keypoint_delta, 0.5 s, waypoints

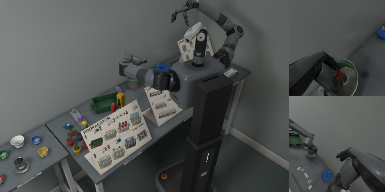R 249 796 1801, 0 100 0, -84 0 54, 96, tips 17 -13 122, 29 106 123, 6 107 125, -18 107 121. L -106 1257 1797, 7 100 0, 53 -4 -85, 24, tips 18 -25 123, 25 -67 125, 6 -65 124, -14 -42 57. Base. Camera 1366, -1 64 77, 100 1 0

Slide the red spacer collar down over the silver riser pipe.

R501500500498500500497499499 L500507499492502513507500489t500489498i499507498m500505498r500501501 B500500500
